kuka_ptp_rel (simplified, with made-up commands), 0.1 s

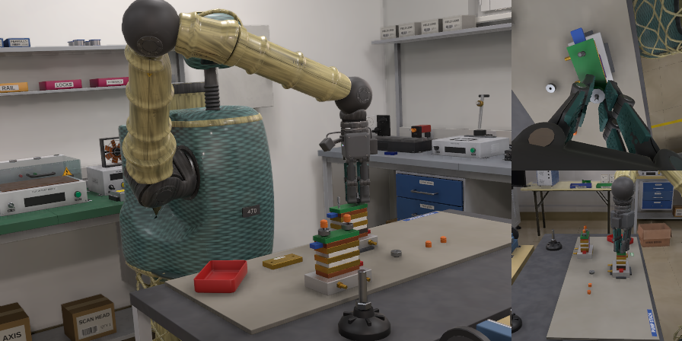R joints 138 21 62 118 -51 -67 26, 546 53 134, 0 0 -100, -78 63 0, 18. Torso joints 407. Camera 1482 -972 410, -78 61 -15, 62 78 -6

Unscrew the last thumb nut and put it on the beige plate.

PTP_REL {A1 -1.90, A2 0.77, A3 1.99, A4 0.04, A5 -1.51, A6 -1.45, A7 -10.72}
GRIP(0.4)
